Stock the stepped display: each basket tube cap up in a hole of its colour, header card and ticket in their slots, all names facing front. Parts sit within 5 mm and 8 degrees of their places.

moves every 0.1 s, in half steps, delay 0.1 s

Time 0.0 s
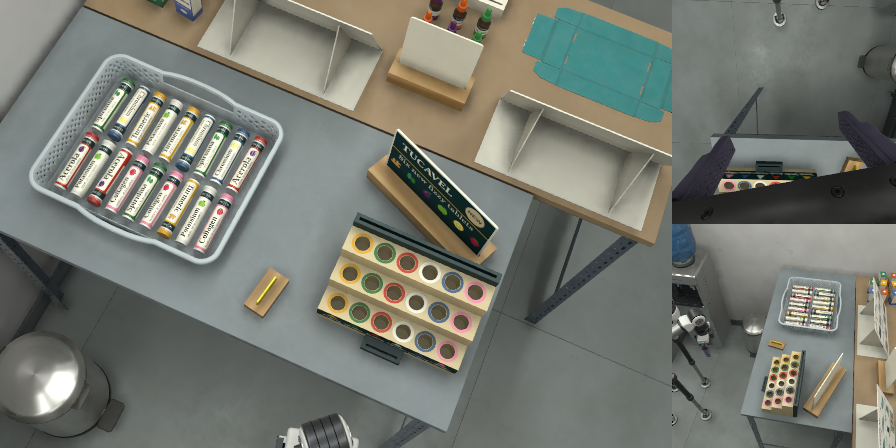C568 R517838279500600500401500515110e537807194

hold
B503501501
B511503503
B522506507
B534510510
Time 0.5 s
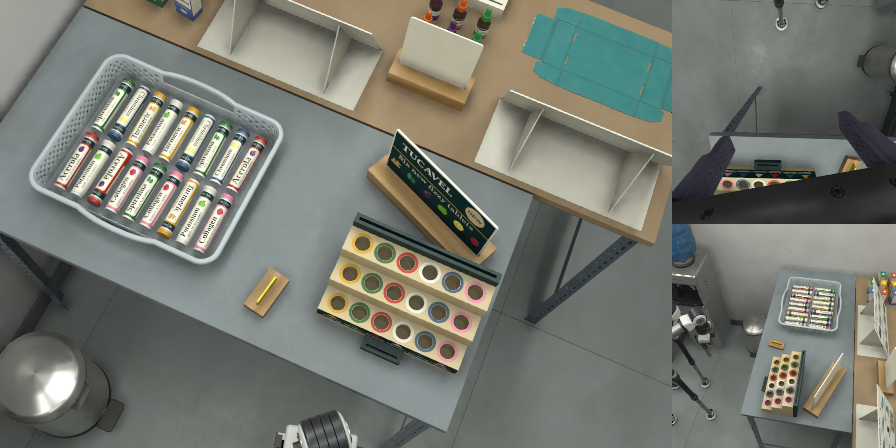C568 R516838281500600501401500514110e536807196

B545513513
B554516515
B560518518
B564520519
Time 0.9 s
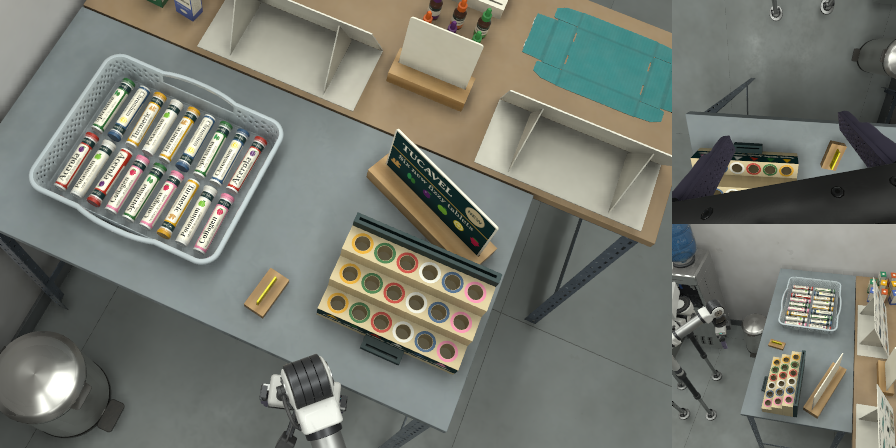C568 R509838303500600501401500510110e533807216

B567520520
B567520520
B566520520
B562519518
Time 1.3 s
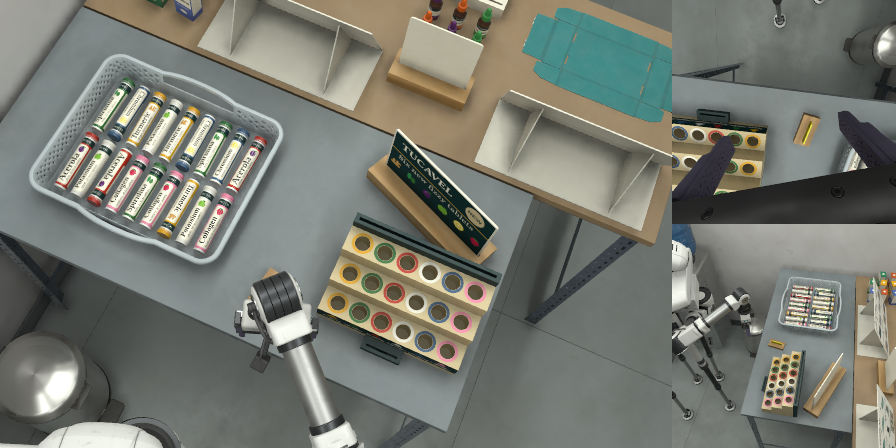C568 R496839335500600500400500505110e526807249

B557517516
B549515514
B541512512
B530509509
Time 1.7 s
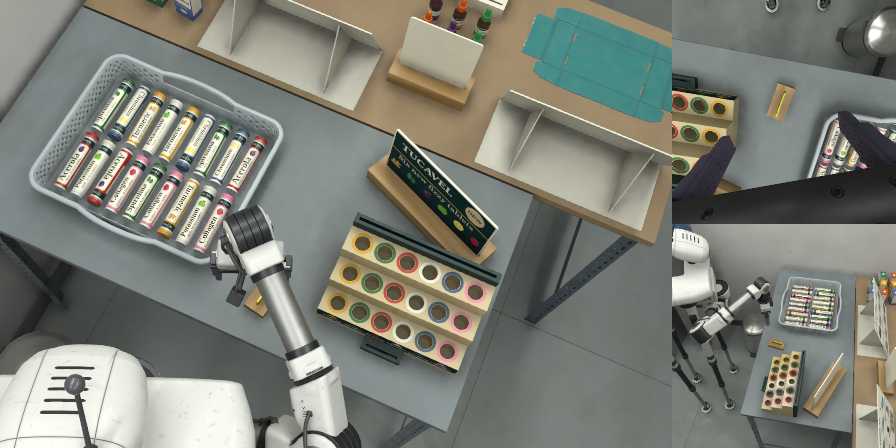C568 R485839360500600500400500500110e518807277

B519505506
hold
hold
hold
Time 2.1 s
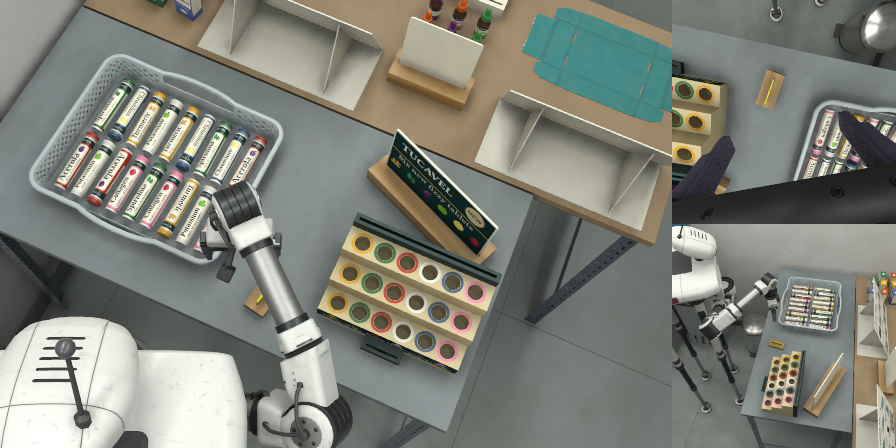C568 R481839367500600500400500499110e515807287

hold
hold
hold
hold
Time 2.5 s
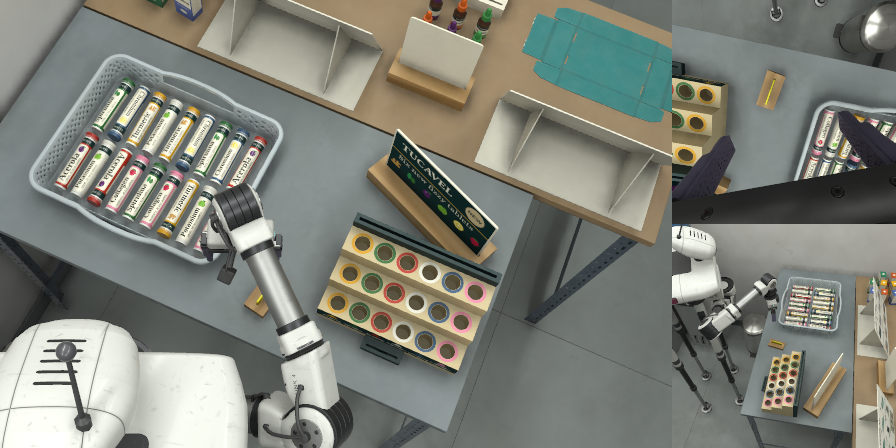C568 R482839367500600500400500499110e515807287

R481520524497510501460
R460542549495522502460
R446558569495532502460e511494592
R442560572496538500500e511506605
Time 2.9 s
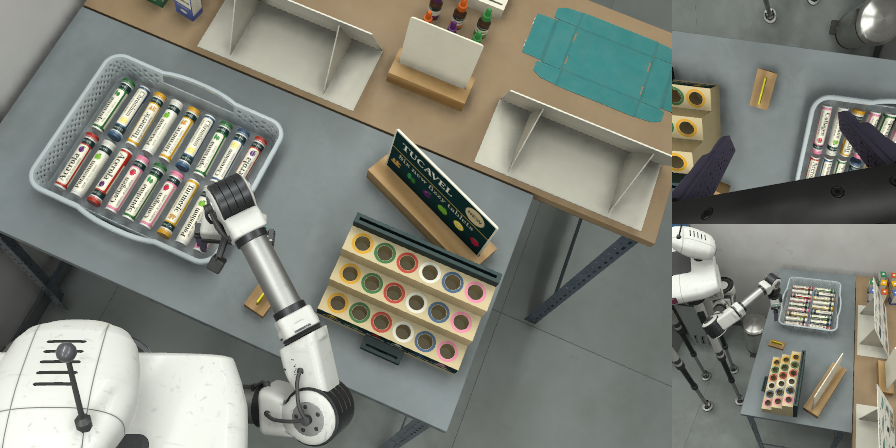C568 R477844373499600498400499509108e515805292

R443556570496540498460e510518612
R445552567495540496460e496502603
R449546562496540494463e489498595
R454542558497542492500e485506593
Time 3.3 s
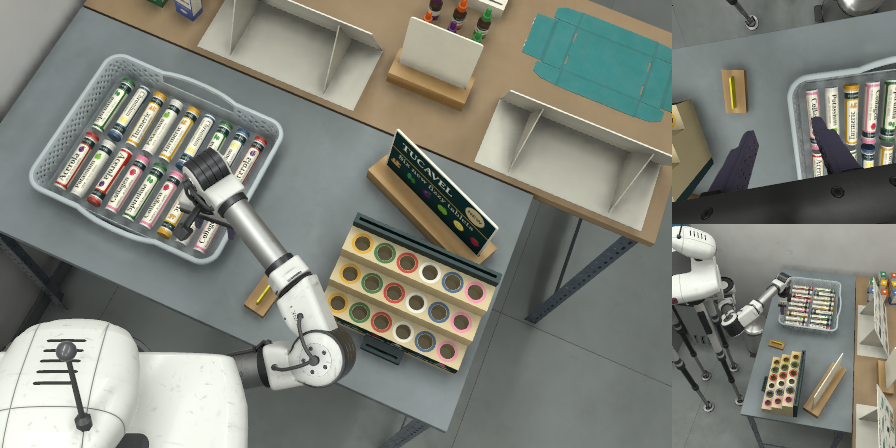C568 R466855388500600494407502536050e517806314

R457536552497542492500e485508584
R459534547497540492500e484512579
R464530542498540490500e482516573
R465528539498540490500e478508567
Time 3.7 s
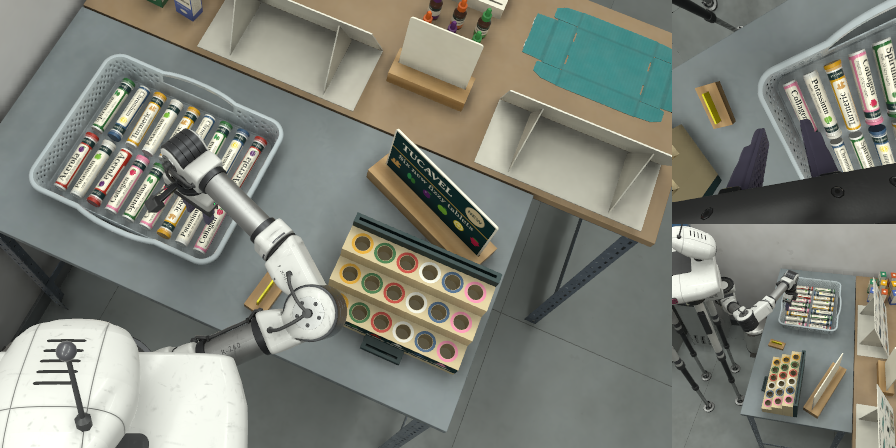C568 R457863398504599491421509561035e513807332

R468524538498540490500
R468522533498540490500
R469522532501540489500e475512555
R472520531501540489500e478522554
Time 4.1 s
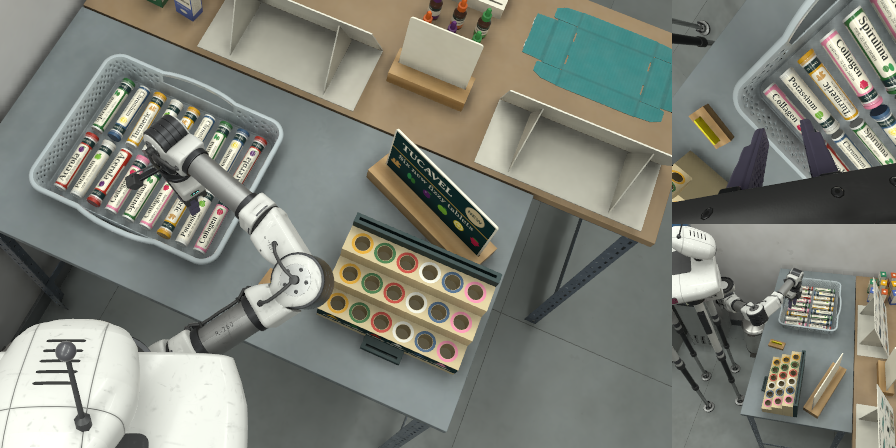C568 R450868405508599487443515581035e508807345

R472518529498540490500
R474516525498540490500
R474516525498540490500
R475516523500540491500
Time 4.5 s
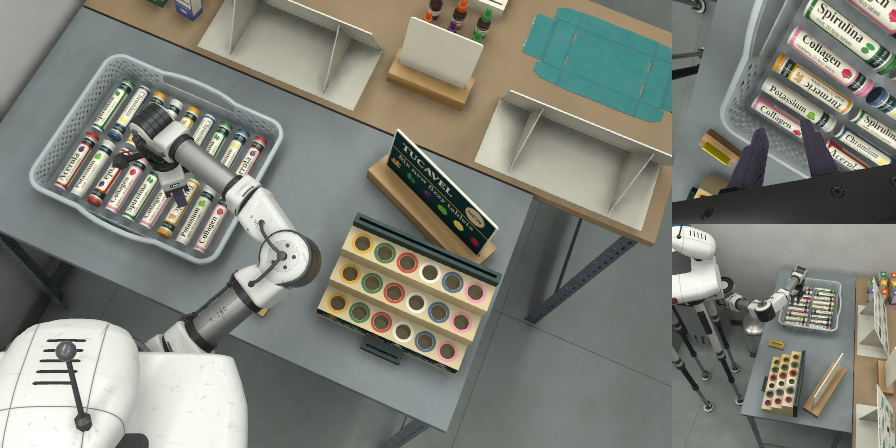C568 R445872411511598483469519593035e503809356

R476514522500540491500
R476514522498540490500
R477512520498540490500
R477514520498540490500
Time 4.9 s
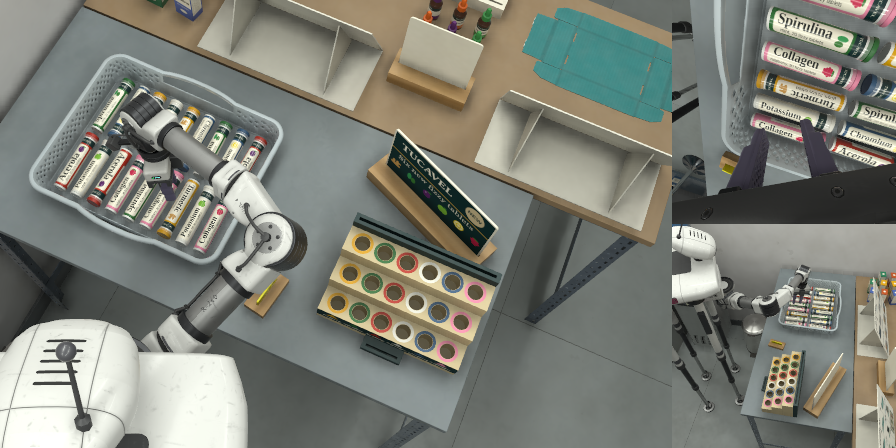C568 R440875416512597478498522598035e497808363

R480512519500540491500
R480512519500540491500
R478512518499540493500
R478512518499540493500
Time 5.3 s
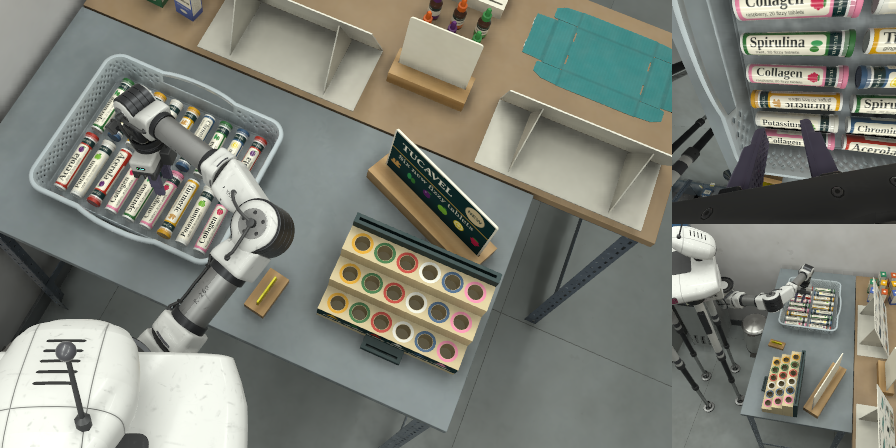C568 R436877420512596474527522594035e491808369

R479512516499540493500
R479510516500540491500
R479510516498540490500
R479510516497540492500
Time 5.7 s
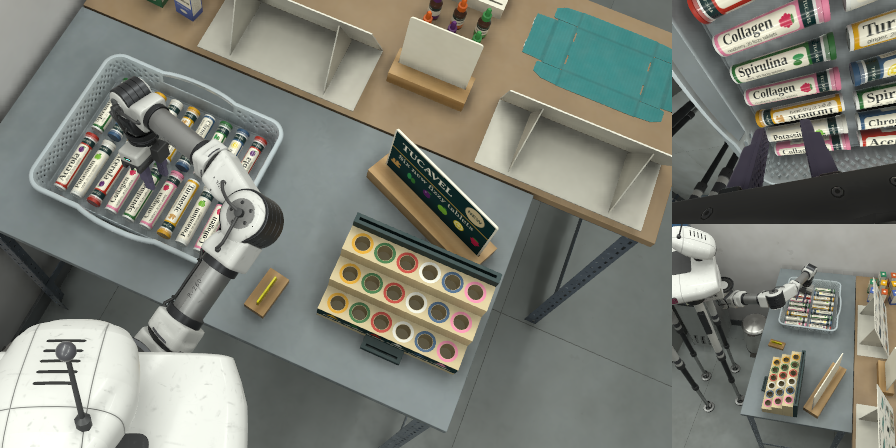C568 R431879423509595470554520582035e486809373

R480512517499540493500
R480512517499540493500
R480510514499540493500
R480510514499540493500
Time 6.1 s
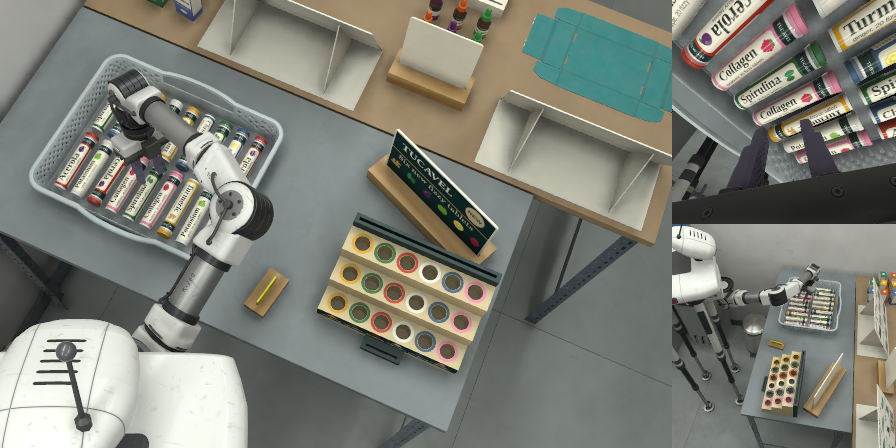C568 R427882427505594467576518563035e481810377

R480510514499540493500
R480512514497542492500
R480510514497542492500
R481510515497540492500
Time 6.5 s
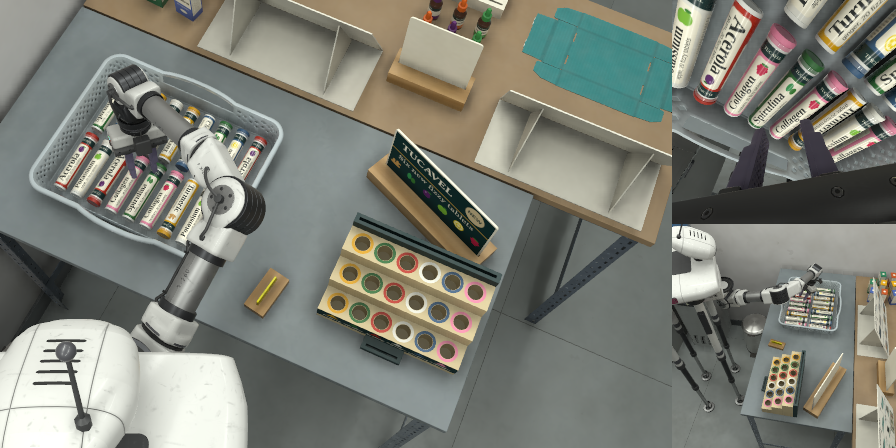C568 R423884430500593464592514537035e478811380

R481510515499540493500
R480512514499540493500
R481512515499540493500
R481510515496540494500
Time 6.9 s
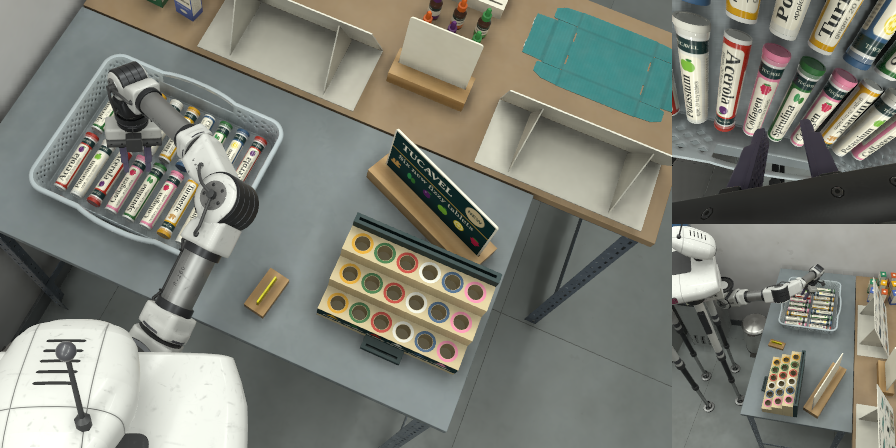C568 R419886433495593464599510510035e475812382

R481510515496542494500
R480510514497542492500
R481510515499540493500
R481510515499538493500e484496505
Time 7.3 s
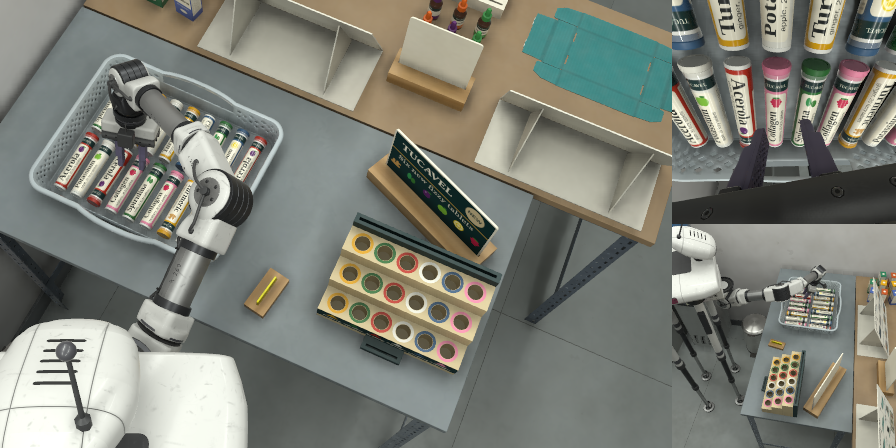C568 R415888436489593464598504480035e472813384

R485510513498534495500
R486506511498528495500
R493504505499516497500
hold
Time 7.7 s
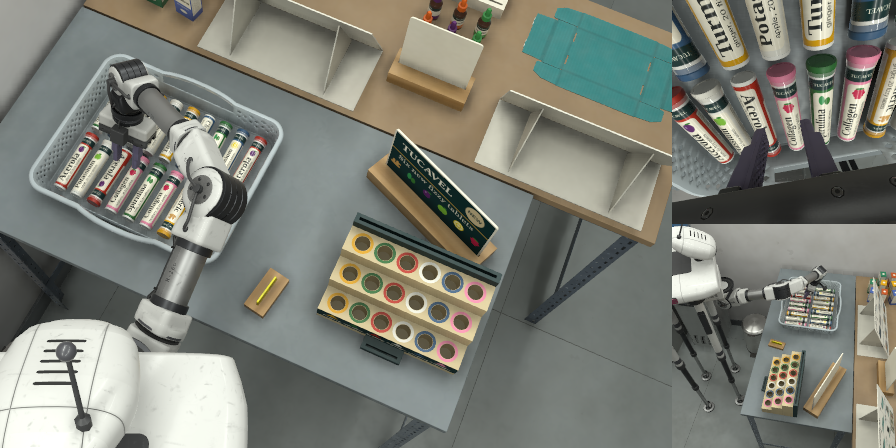C568 R412890438485593466591500459035e469813385

hold
hold
R507522495500500500500
R513544491
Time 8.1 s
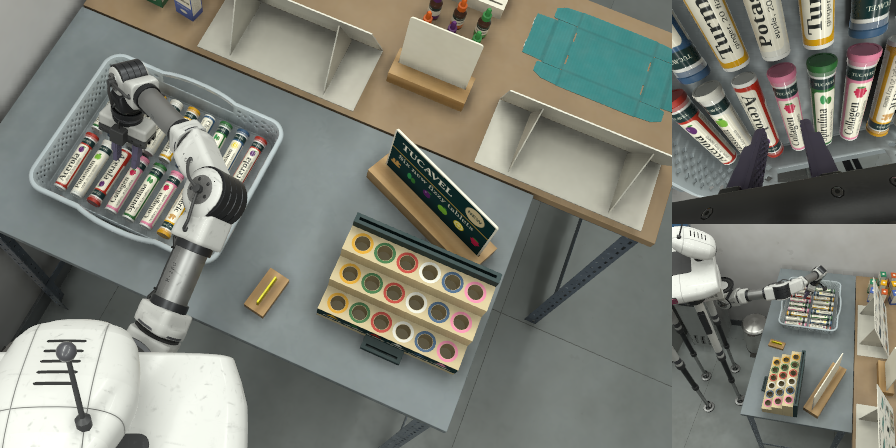C568 R412890438484593466591500458035e469813385

R513556491
R506552496
R501548498
R499542502
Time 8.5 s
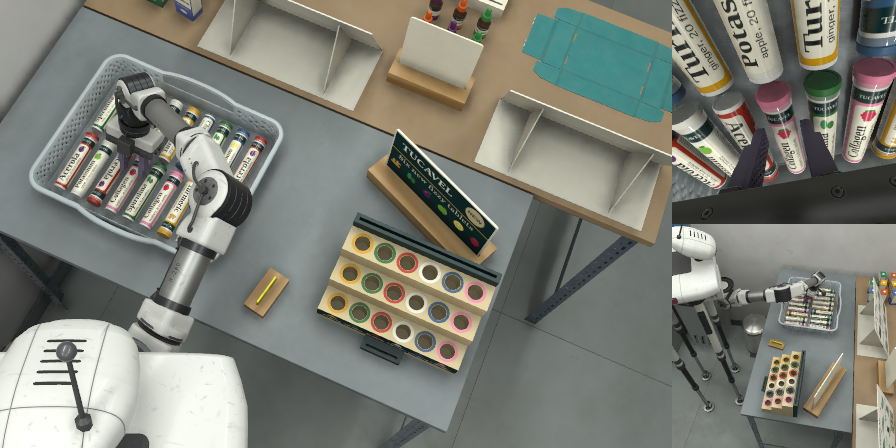C568 R414901437484593466591500458035e471817386

R500526500
R500510500
hold
hold
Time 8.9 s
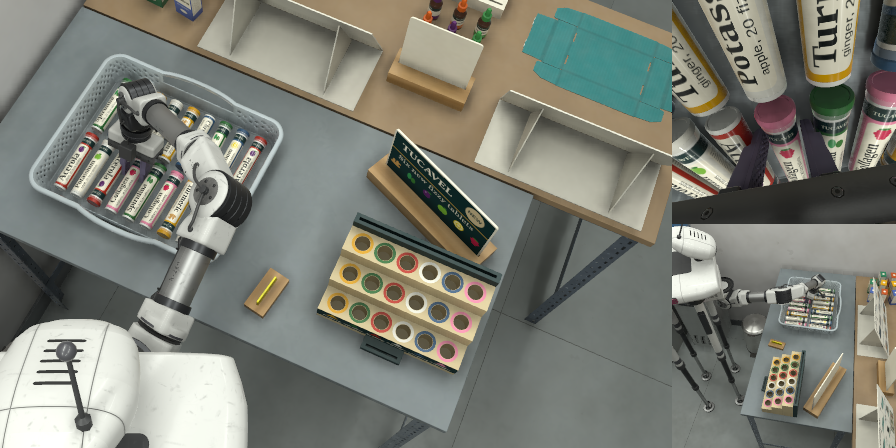C568 R414905437484593466591500458035e471820386

R500500500500500500465
hold
hold
hold
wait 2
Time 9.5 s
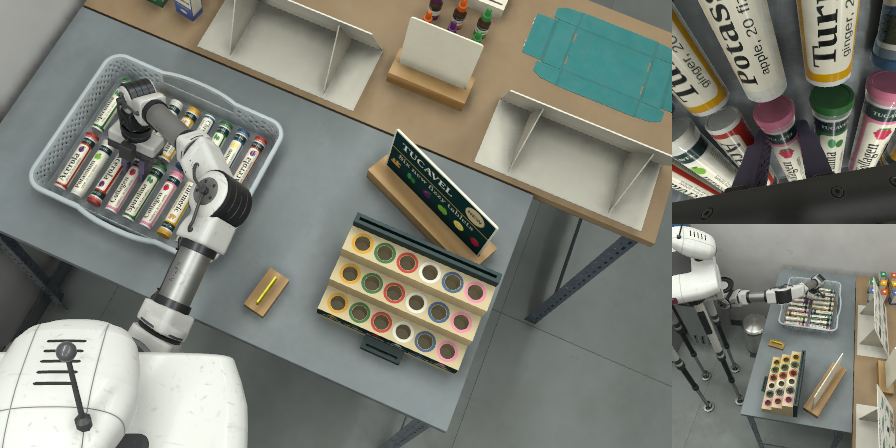C568 R414905437484593466591500458028e471820386

R500482500
R500450500
R505420498501502498500
R514406494502504496500e520458477
R530406484504508493500e541466467
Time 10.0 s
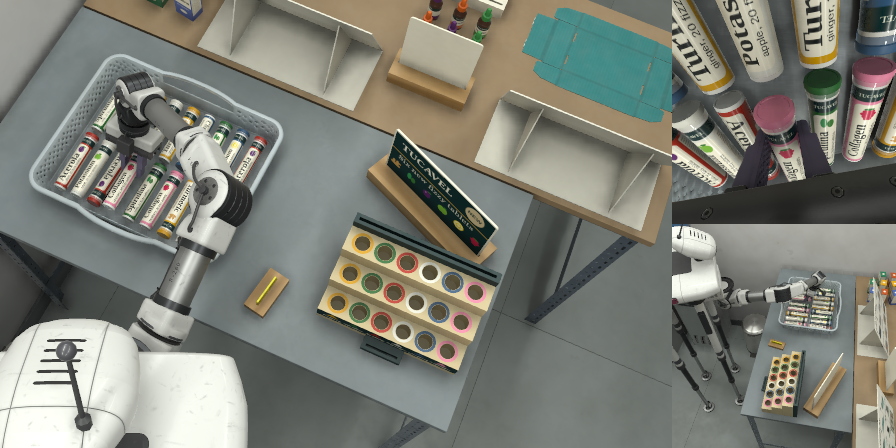C568 R414897437485593467591500458028e472815385

R548410475508514488500e560472454
R563414466511514487500e574482445
R571416464512514488500e577494442
R578422463512510488500e578508440
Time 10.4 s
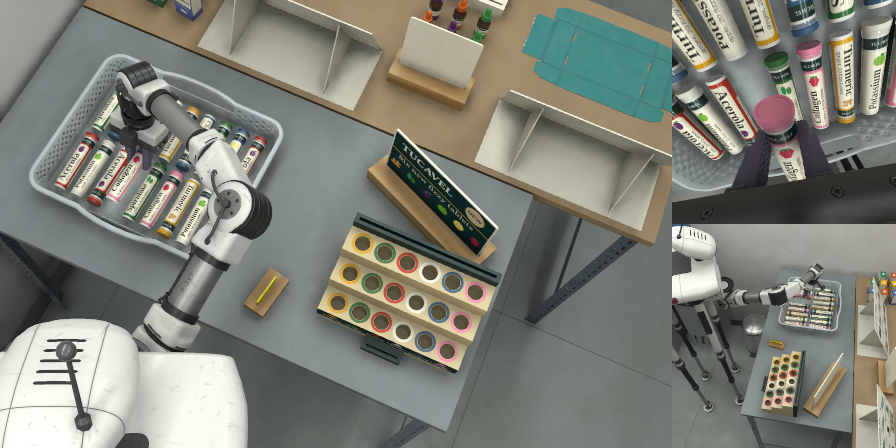C568 R423878432489596473587496451028e483809376

R583430463512508488500e571502437
R587436463513504491500e562484428
R592442463515502492500e554468417
R597450461514498494500e557490416
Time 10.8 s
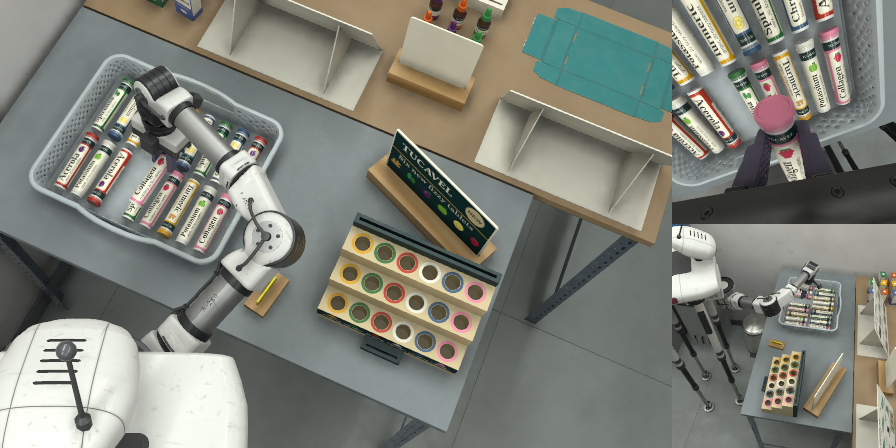C568 R440863424495598483583495445028e497808362

R599456462514496494500e560512418
R601462463515494496500e558516415
R603468462514492498500
R606472461516490499500
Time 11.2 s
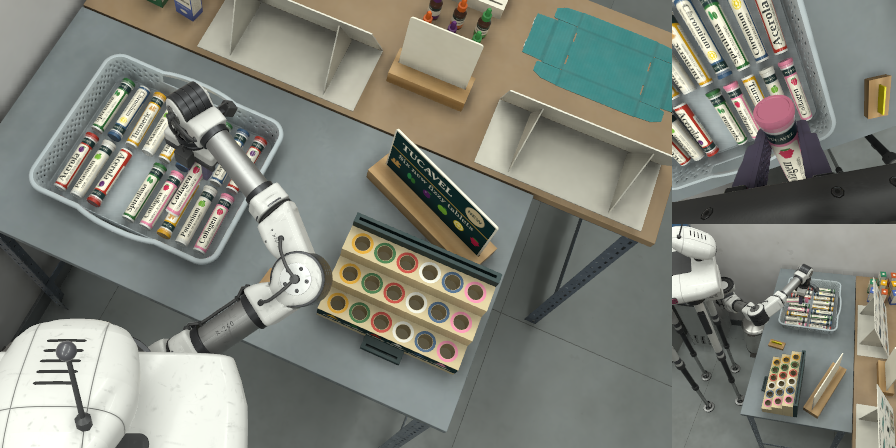C568 R460854416499600495584498446028e509808344

R605476463516490499500
R605482463518488500500
R605486463517488502500e526518397
R606490461517488502500
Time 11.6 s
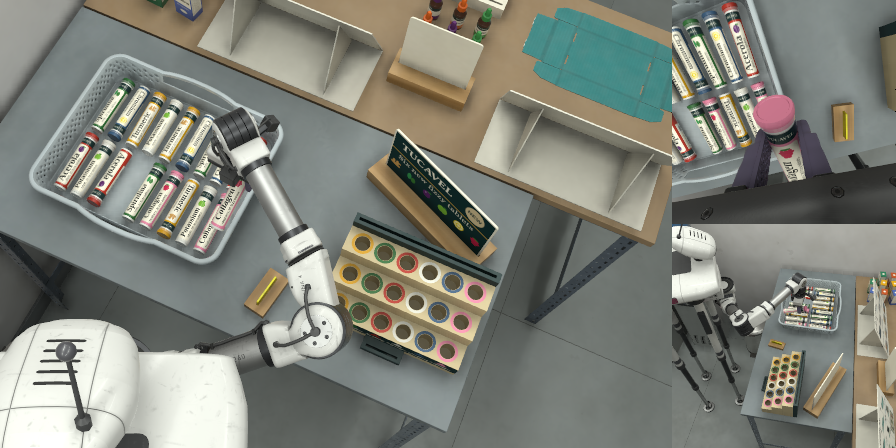C568 R481849408500600507588504453028e517811324

R606492461517488502500
R606494461520486501500
R606498461519486503500
R604498460519488503500
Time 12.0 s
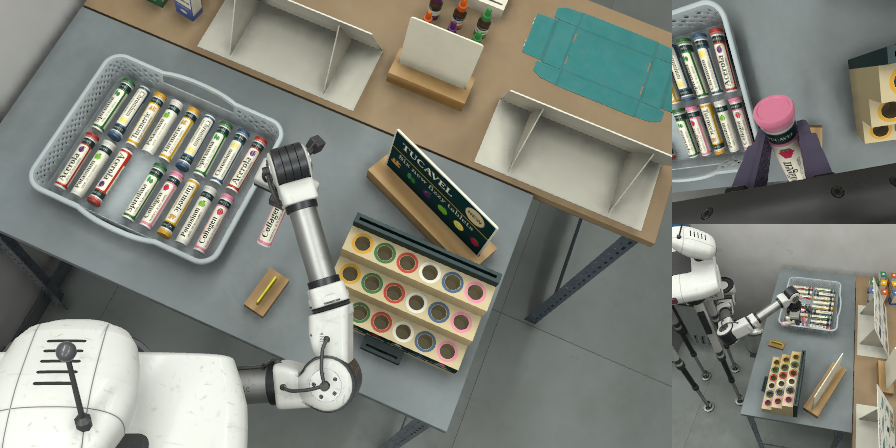C568 R503847400497598520592510462028e521818304

R603500459519490503500
R603500457520490501500
R604502455521490502500
R603502455522492500500
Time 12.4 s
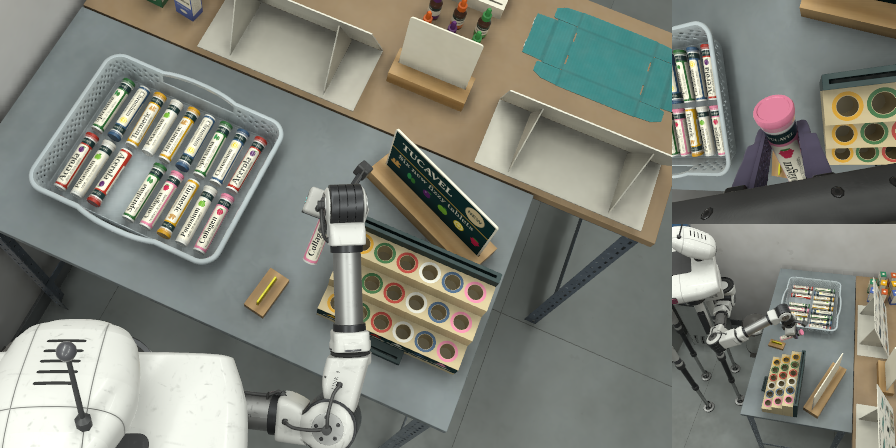C568 R524847391494594533595516472028e521828289

R603500453522494500500
R602500452523496498500
R601500449523500498500
R601496445524502496500
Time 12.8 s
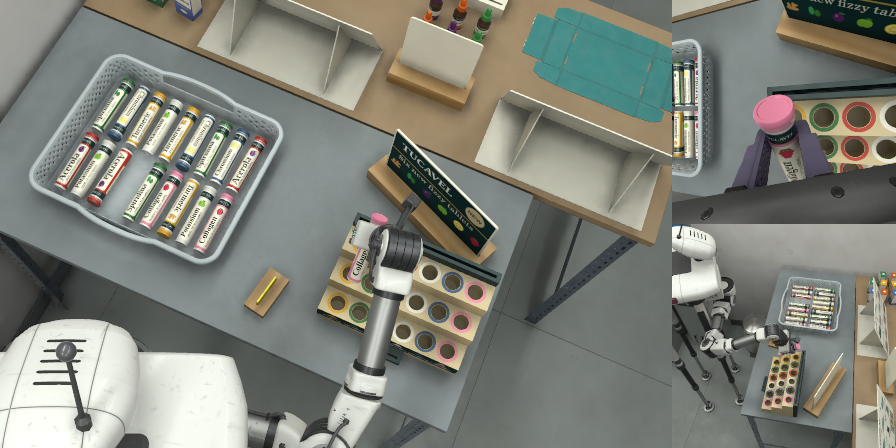C568 R545847381492588547596520480028e520838279

R600492442526504493500e490552475
R586490447524506492500e492566489
R567492455520508492500e493562496
R553490466515510492500e495546502
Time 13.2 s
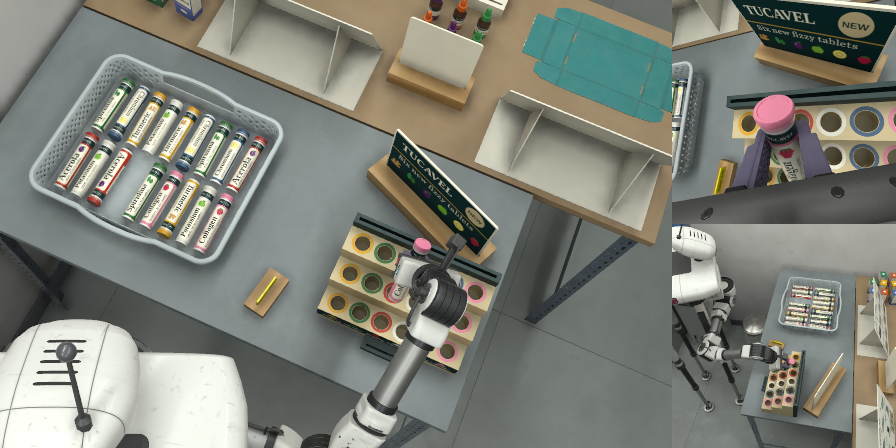C568 R565846369496578562596520481028e518849274

R547490467513510491500e494544504
R543488467513508491500e495540506
R541488467514508489500e495534502
R538486468512510488500e491530496
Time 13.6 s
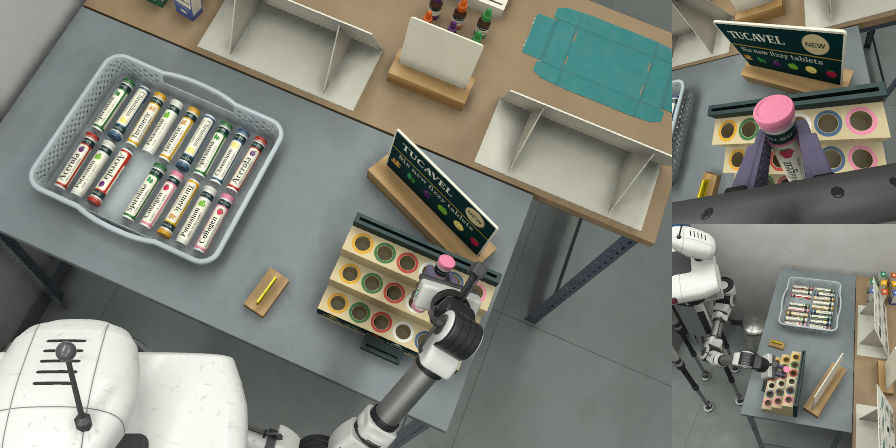C568 R575845362505572570596516477028e517858275

R536486468512512488500e492530498
R533484469512512488500e493534505
R530484470512510488500e493532505
R528484471511510487500e492528503
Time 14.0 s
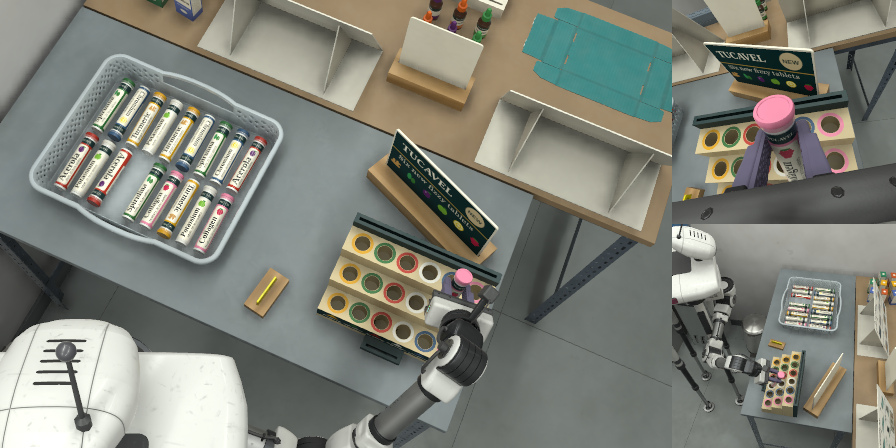C568 R582842355516564575595510471028e515864275

R525484472509512487500e492524498
R525482472512512486500e491526500
R527480469512512484500e491530505
R521484475509510487500e494524508
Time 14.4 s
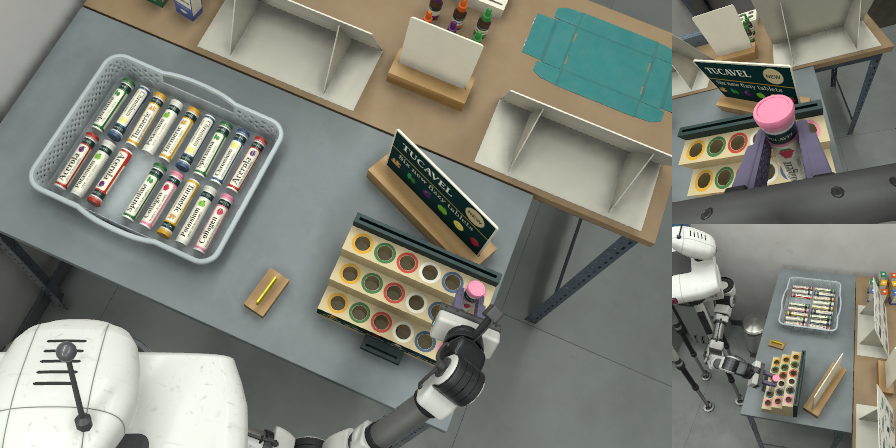C568 R587839349528556578593504464028e514870276

R509492487e496516507
R502496496501502498500e497506501
hold
hold
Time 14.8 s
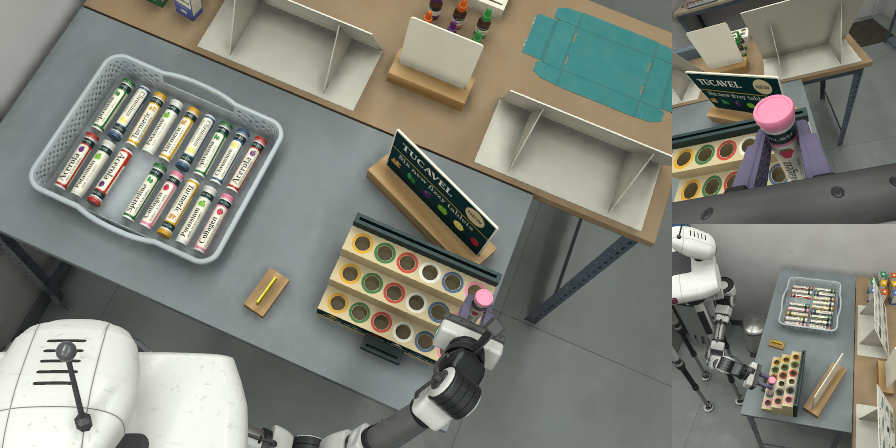C568 R590836346535551579592500460028e513873277

R513512524
R525524550500502500500
R533536570498502499500
R534536570498504499500
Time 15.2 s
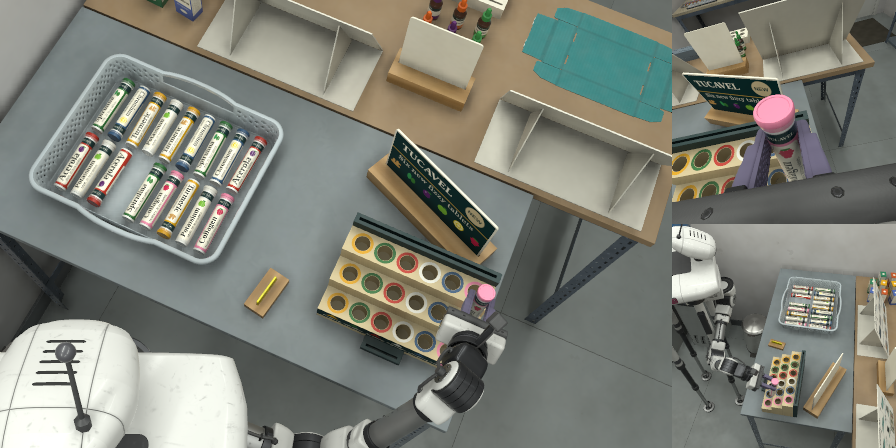C568 R593839350535551578591500460028e514873279

R529534563
R523530549
R515522534
R509512522500500500500
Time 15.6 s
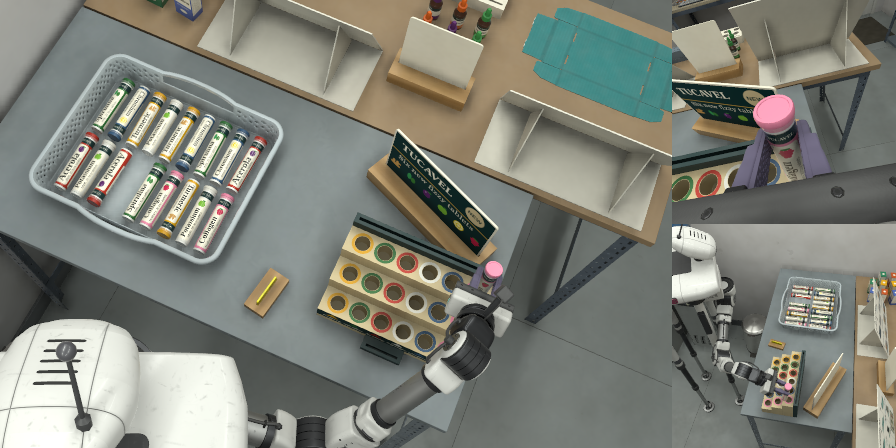C568 R599846363536552577591499458028e516873286

R507504517
R506504514
hold
hold
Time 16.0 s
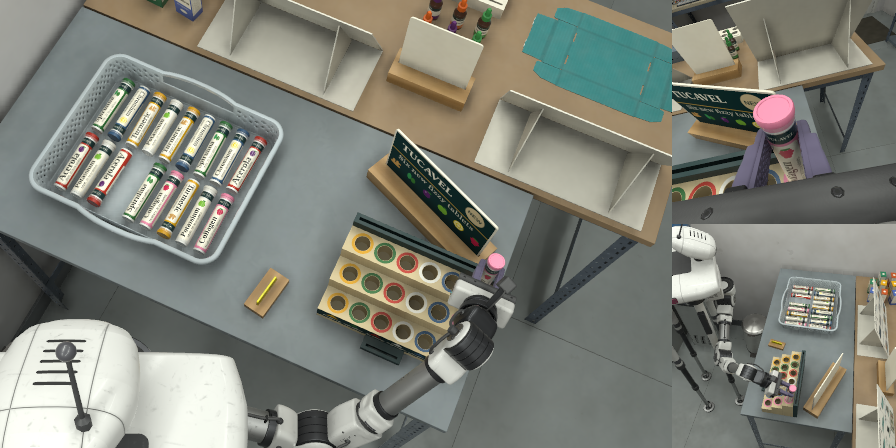C568 R601848367536552577591500458028e516873289

R496502494508500497500
R494508486516500495500
R492516480520500492500
R492520480517500493500
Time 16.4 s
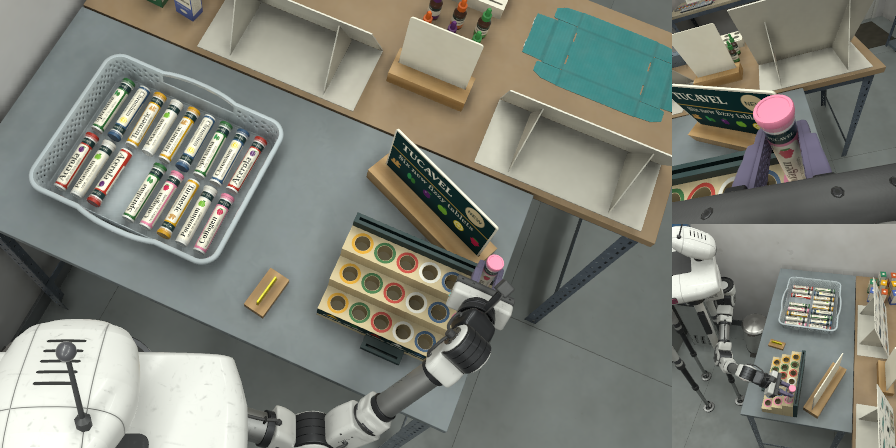C568 R600849366537548580591500458028e515877288

R495526488512500495500
R497528496
R500524500
R501516498
